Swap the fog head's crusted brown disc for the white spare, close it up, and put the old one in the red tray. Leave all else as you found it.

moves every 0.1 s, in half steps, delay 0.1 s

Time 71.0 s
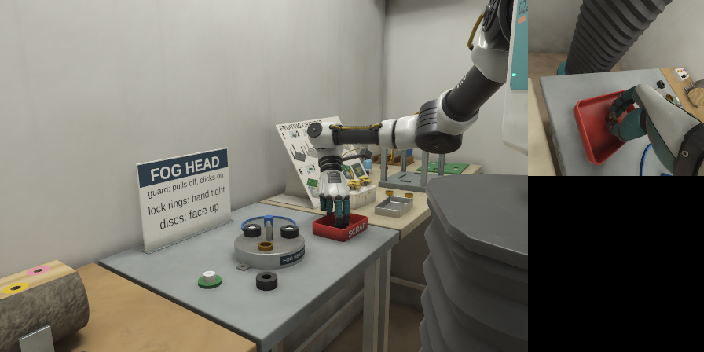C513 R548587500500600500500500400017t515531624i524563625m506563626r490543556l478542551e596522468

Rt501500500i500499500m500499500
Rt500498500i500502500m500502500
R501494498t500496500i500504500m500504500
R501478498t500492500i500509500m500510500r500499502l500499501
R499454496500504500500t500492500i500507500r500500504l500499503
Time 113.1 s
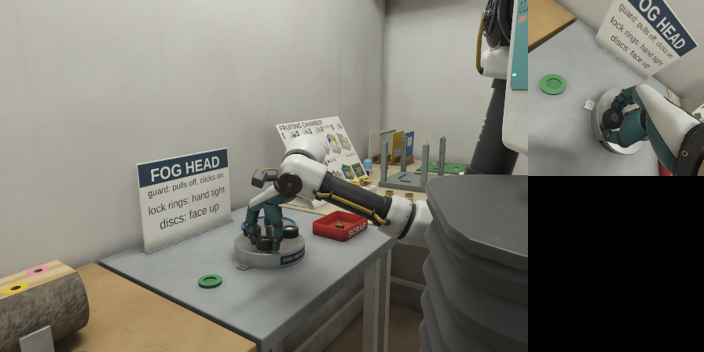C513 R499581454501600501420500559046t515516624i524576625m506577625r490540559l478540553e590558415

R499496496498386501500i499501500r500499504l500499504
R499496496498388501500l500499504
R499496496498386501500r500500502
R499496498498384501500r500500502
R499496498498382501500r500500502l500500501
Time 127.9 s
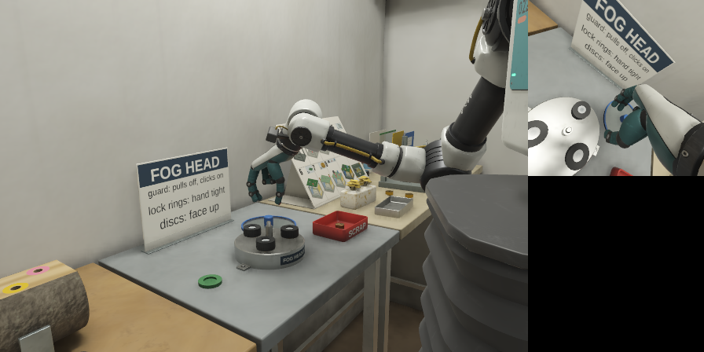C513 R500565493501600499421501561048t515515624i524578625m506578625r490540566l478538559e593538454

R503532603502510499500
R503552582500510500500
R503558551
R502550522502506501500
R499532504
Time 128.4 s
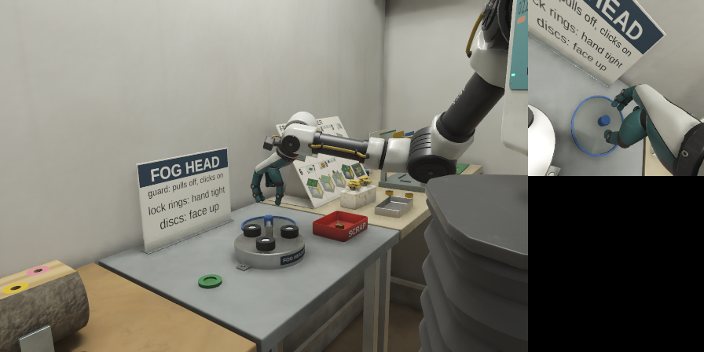C513 R501576514500600499426501567048t515515624i524578625m506578625r490540566l478539560e588536456

hold
hold
R501498498
hold
hold
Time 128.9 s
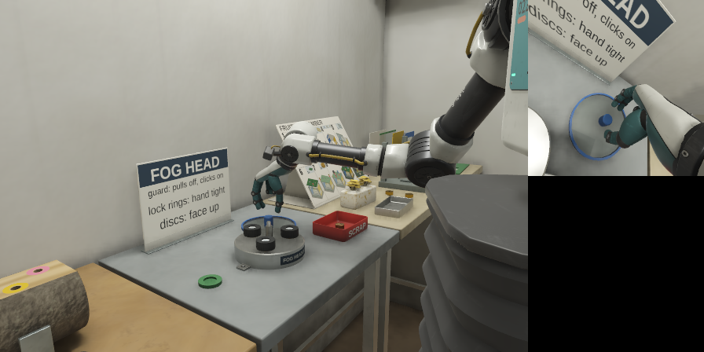C513 R501579514500600500427500568048t515515624i524578625m506578625r490540566l478539560e587537455

hold
hold
R501510498
R499526498
R499536498
R499534498
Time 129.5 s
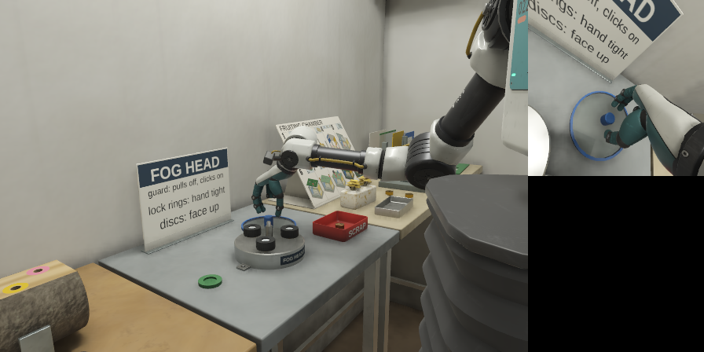C513 R501584514500600500427500568048t515515624i524578625m506578625r490540566l478539560e586539453

R501526498
R501520498
hold
hold
R499496498500500500500
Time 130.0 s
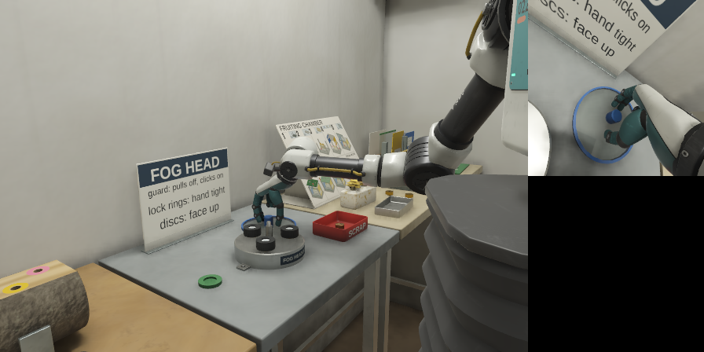C513 R501588514500600500427500568048t515515624i524578625m506578625r490540566l478539560e585540451

hold
hold
Rt500505500i500495500m500495500
hold
Ri500495500m500495500
Rt500504500i500495500m500495500
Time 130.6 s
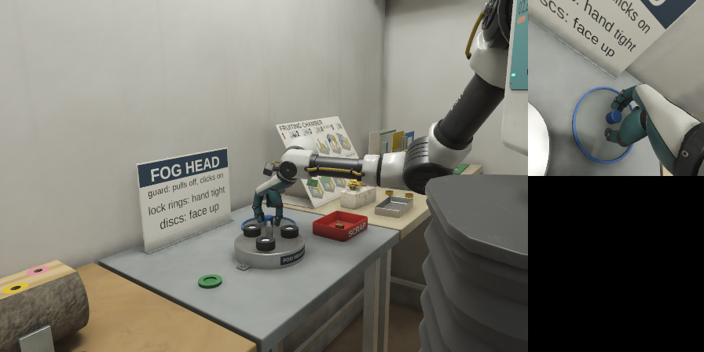C513 R501589514500600500427500568039t515519624i524573625m506573625r490540566l478539560e585540451

R501496498i500495500m500495500
Rt500503500i500495500m500495500
Rt500503500i500495500m500495500
Rt500504500i500495500m500495500
Rt500504500i500495500m500495500
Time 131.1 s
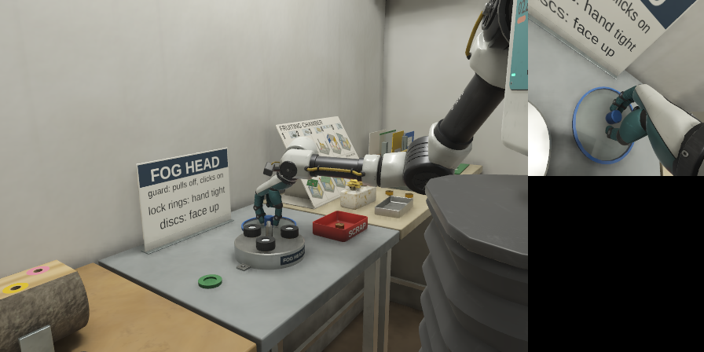C513 R501589514500600500427500568026t515524624i524565625m506565625r490540566l478539560e585540451

Rt500504500i500495500m500495500
Rt500504500i500495500m500495500
Rt500501500i499499500m500499500
Rt501511497i499495498m500496497r500501499l501500499
Rt502522493i498490496m500491495r500500497l501500497
Rt503528490i498487495m499487494
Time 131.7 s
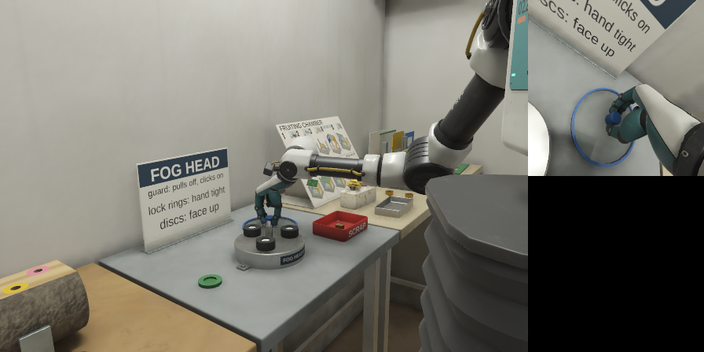C513 R501589514500600500427500568019t515528624i524561625m506561625r490540565l479539558e585540451

Rr500500497l501500497
R501486498i497486495m499486494r500500497
R501468498l501500498
R500440494500496500500t502523493i498488496m500489496r500500497l500500498
R500412485500492500500l500500498
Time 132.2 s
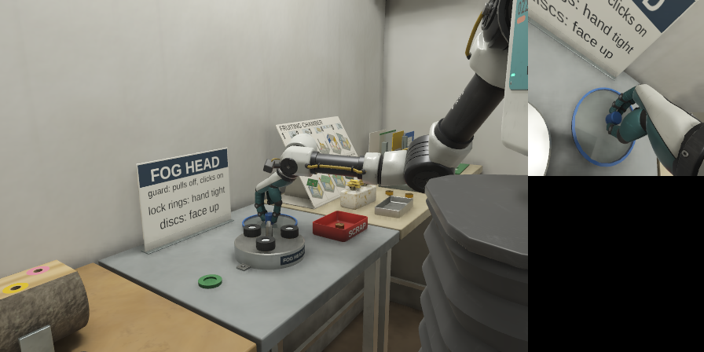C513 R501584514500600500427500568018t515528624i523561625m505561625r490540560l479539555e586539453

R500396467500490500500t502524492m501488495r500501497l500500498
R502398444500488500500t502527490i498486495m500487494l500501498
R503418417500488500500
R501446394500488500500r500501499l500501499
R499472380499488498500l500501499
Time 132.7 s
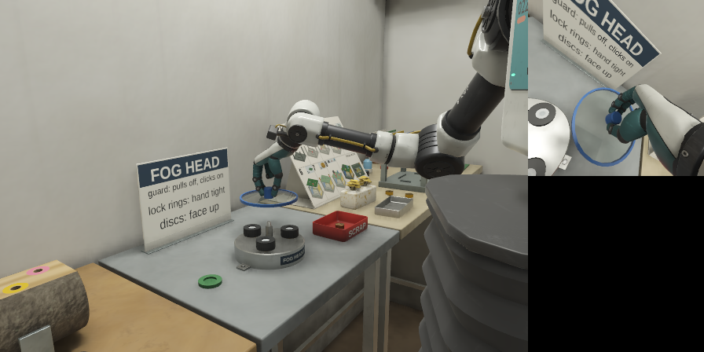C513 R501563499500600501420499561017t514529624i525560625m505561625r490541557l478540552e594535458

R500490374498488499500
R499500378498488499500r499501499l500501499
R499506386498490501500
R500512407500490500500
R500516432
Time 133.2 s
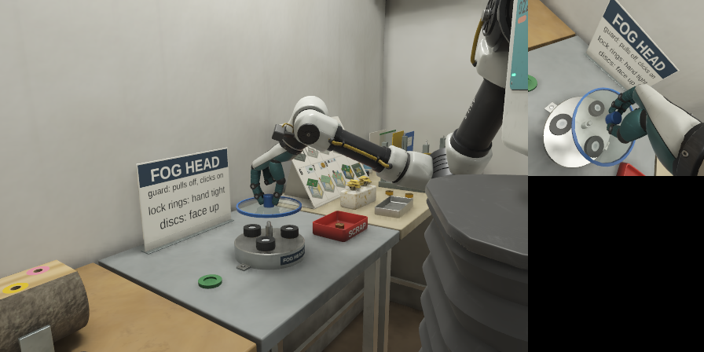C513 R501563472500600500415500553017t514529624i525560625m505561625r490542556l478542551e593548442

R500518461499496498500
R499516482
R500514494
hold
hold
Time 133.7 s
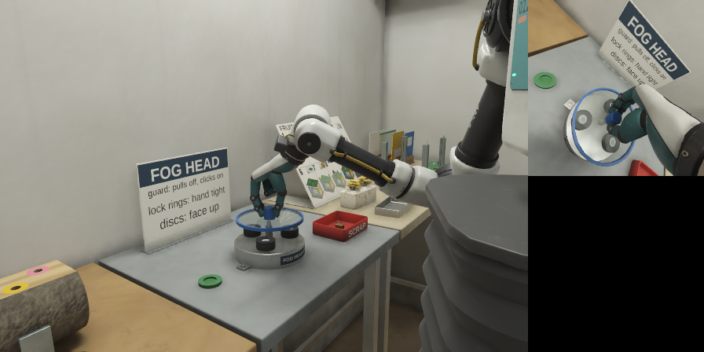C513 R501568467501600500414501552017t514529624i525560625m505561625r490542556l478542551e592551435

R499496498
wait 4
R498496499
R496498499501498502500
R496500501
R498506501
R499508498
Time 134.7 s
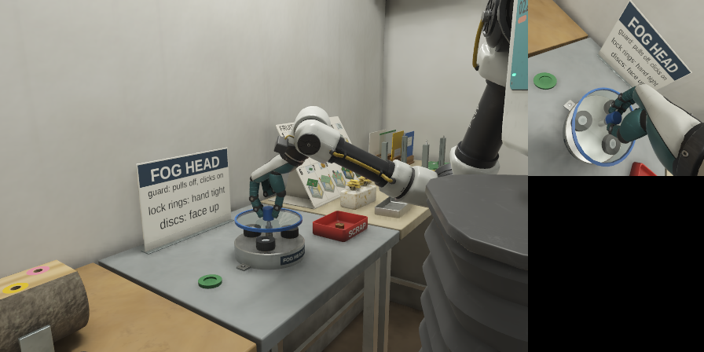C513 R500568467500600500414500551017t514529624i525560625m505561625r490542556l478542551e593551436

R501510496
R499508498
R499508498
R499506498
R499506498
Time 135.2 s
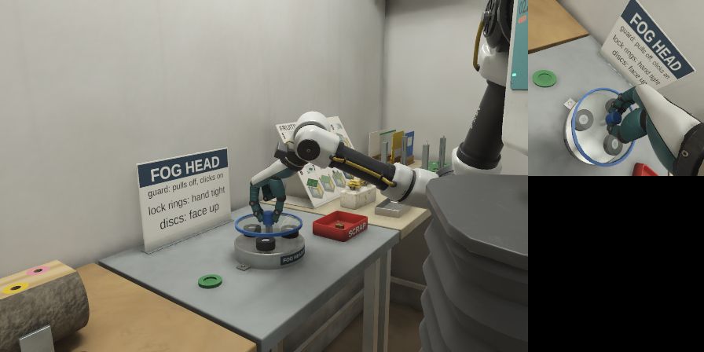C513 R501571467500600500414500551017t514529624i525560625m505561625r490542556l478542551e593552434

R499504498
R499502498
R499496498
hold
hold
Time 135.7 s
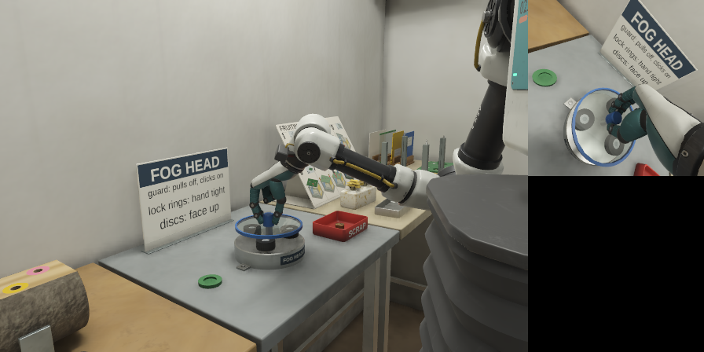C513 R501571467500600500414500551017t514529624i525560625m505561625r490542556l478542551e593552434

Rt504527490m500486493r500501500
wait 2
R499498498
R501504498
R501508498
R501512498
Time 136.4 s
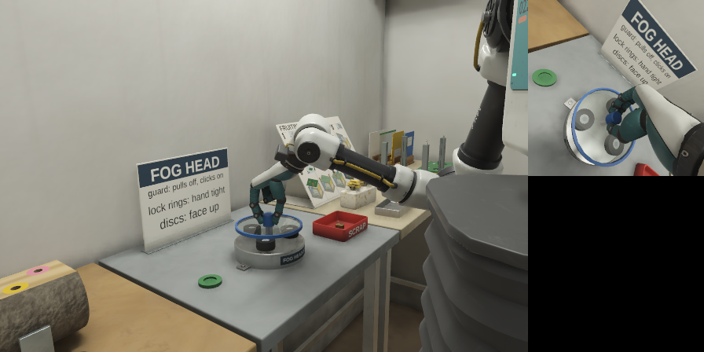C513 R501572467499600500414499551017t515529624i525560625m505561625r490543556l478542551e594552434

R501516498
R503520497
R503526497
R503530497
R503534497
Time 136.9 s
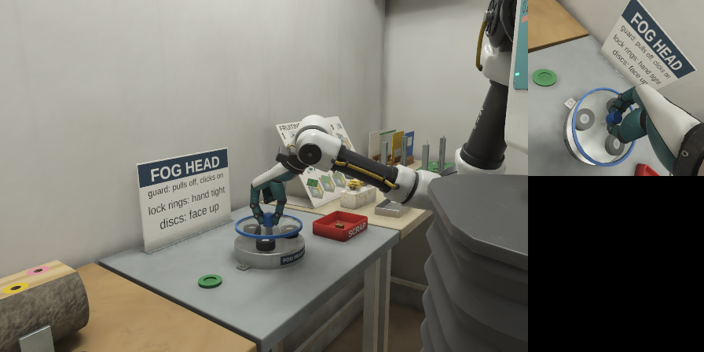C513 R501572467499600501414498551016t515529624i525560625m505561625r490543556l478542551e594552434

R505540497
R496500501500500500500
R498500501499500498500
hold
R499500498i497489496m500489495
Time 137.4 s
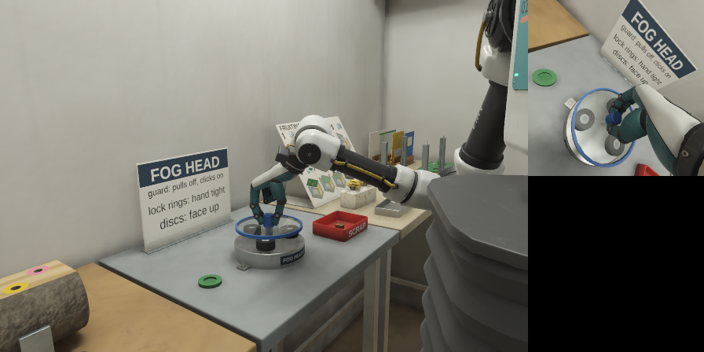C513 R501572467499600500414499550017t515528624i525559625m505560625r490543556l478542551e594552434

hold
hold
R499498498499502498500
R499496498
hold
R499494498
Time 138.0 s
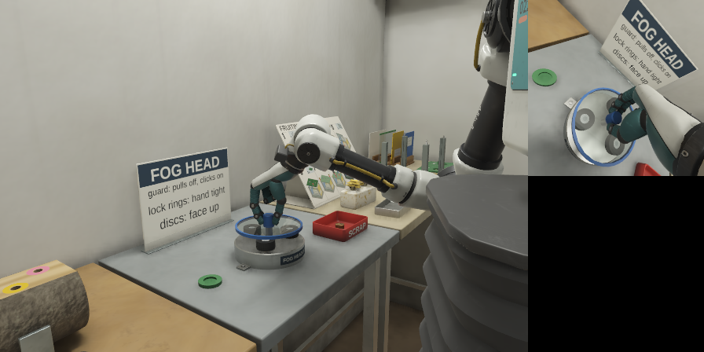C513 R501572467500600500414500551017t515529624i524560625m505561625r490543556l478542551e593552434

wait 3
Rt501514496i499493498m500493497
Rt500501500i500499500m500499500
R499494498500498500500t500498500i500502500m500502500
R499492498t500496500i500504500m500504500
R499476498t500491499i500513499m500511499r500499502l500499501
R501456496500502500500t500478499i499524499m500522499r500499504l501497503
R504426491t500480500i499524500m500523500l500499504
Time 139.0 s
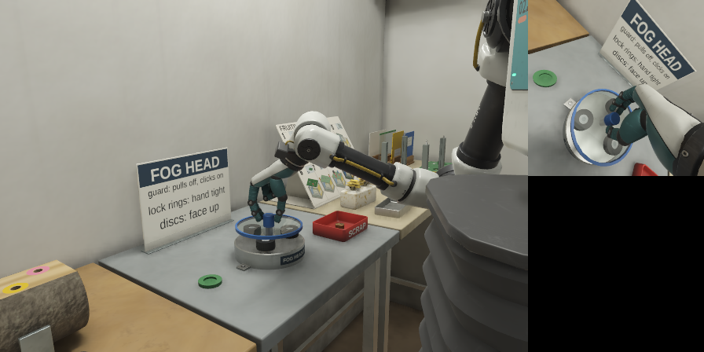C513 R501568467500600500414500551044t515516624i525575625m506575625r490542558l478540552e593551436

R510408485t500488500i499514500r500499506l500499503
R517406477m501506500r500499505l500501504
R519422472i500501500r500499505l501499504
R518444475r500500502l501499504
R513462480r500500501
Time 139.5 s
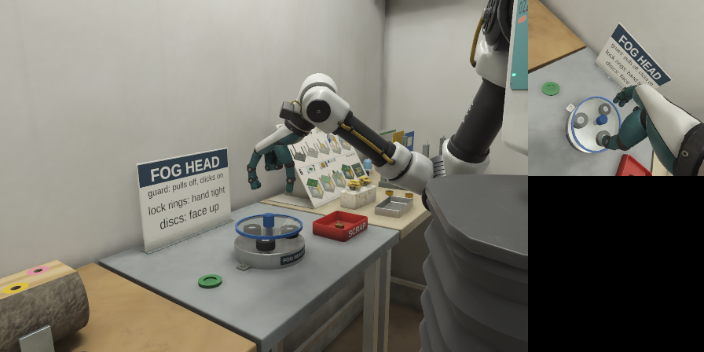C513 R504549462500600500414500551070t515504624i524589625m506589625r490540565l479539559e589548441

R507480488
hold
hold
hold
hold
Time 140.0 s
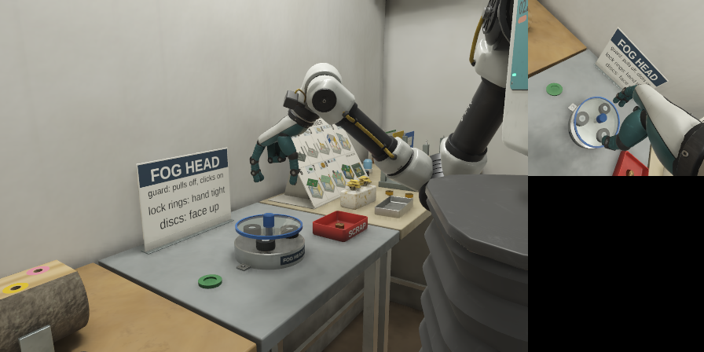C513 R505547461500600500414500551070t515504624i524589625m507589625r490540566l479539560e589547442

hold
hold
hold
hold
hold
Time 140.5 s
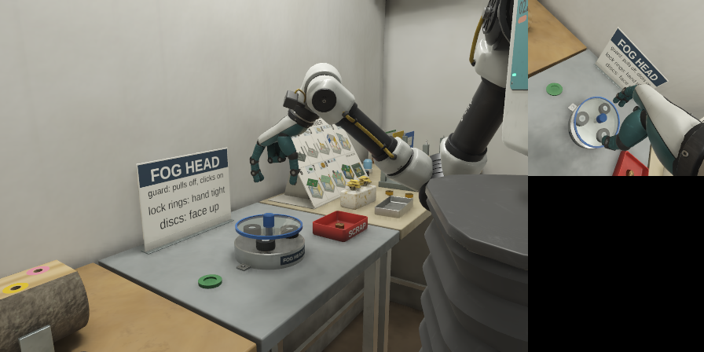C513 R505547461500600500414500551070t515504624i524589625m507589625r490540566l479539560e589547442

done
